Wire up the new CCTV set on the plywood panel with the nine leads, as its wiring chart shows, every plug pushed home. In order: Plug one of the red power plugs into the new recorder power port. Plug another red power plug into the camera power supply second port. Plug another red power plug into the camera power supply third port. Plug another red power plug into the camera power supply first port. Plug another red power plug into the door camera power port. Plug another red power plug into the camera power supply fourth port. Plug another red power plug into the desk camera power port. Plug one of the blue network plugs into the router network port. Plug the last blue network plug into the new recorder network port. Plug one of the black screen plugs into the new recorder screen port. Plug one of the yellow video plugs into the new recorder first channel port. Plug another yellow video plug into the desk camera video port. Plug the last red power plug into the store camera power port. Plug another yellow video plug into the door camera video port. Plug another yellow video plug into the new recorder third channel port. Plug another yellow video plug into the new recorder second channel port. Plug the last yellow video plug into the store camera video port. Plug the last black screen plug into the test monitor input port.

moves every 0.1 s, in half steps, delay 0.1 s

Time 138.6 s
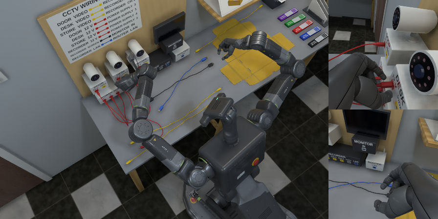C563 R563796481458588479456500590014t514527624i515567625m507544574r490540566l479539559e655804462 L426817458459572556573489568015t515474624i515432626m507457574r490460566l479461559e460789370

L551480430502510500500t500501500
L562496421500518500500e468484422
L568508416500524502500e469488418
L570516418500528502500
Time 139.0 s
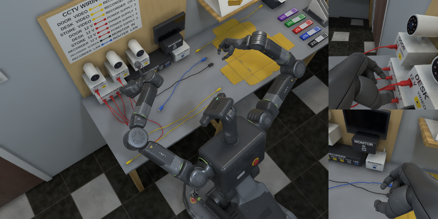C563 R563796480458588479456500590014t514527624i515567625m507544574r490540566l479539559e655804462 L436814445462571559578489562018t515476625i515430626m507457574r490460566l479461559e455785358

L572518420500530502500
L568520428498532500500
L563522439500536500500
L555524456500538502500
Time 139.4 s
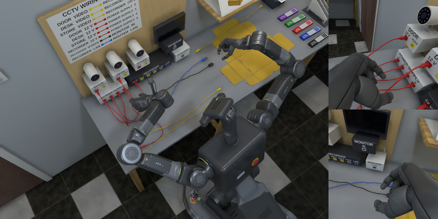C563 R563796480458588479456500590014t514527624i515567625m507544574r490540566l479539559e655804462 L451818429474570566589491544018t515477625i515430626m507457574r490460566l479461559e449785341

L544524470500538502500
L533524487500538502500
L524522500500538502500
L519522509500538502500
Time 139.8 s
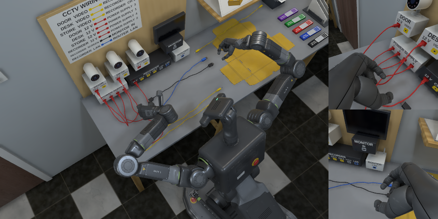C563 R563796480458588479456500590014t514527624i515567625m507544574r490540566l479539559e655804462 L462823423492570571598492519018t515477625i515430626m507457574r490460566l479461559e445790331

L517522511500538502500e491524469
L517522511500538502500
L517522511502536504500
L517522511502538502500
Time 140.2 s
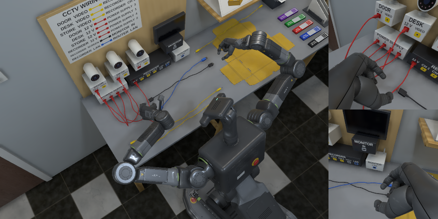C563 R563796480458588479456500590014t514527624i515567625m507544574r490540566l479539559e655804462 L466828426510570571599494492018t515477625i515430626m507457574r490460566l479461559e443796324

L517522513502538502500
L517520513502536502500
L517522513500536504500
L517520513500538504500
